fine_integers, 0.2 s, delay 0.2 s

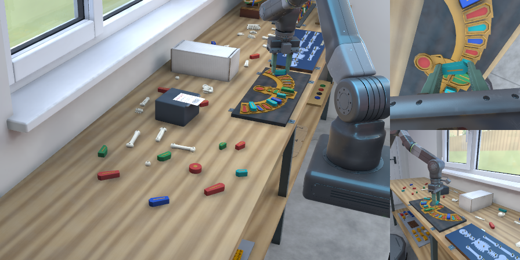R 385 -527 89, 0 0 -100, -86 -50 0, 43. Base. Camera 35 1392 833, 30 -83 -47, -94 -35 3
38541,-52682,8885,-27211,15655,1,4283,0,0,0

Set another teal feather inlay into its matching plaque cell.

36724,-59919,6209,-27426,15348,-49,3483,1,-4,-5
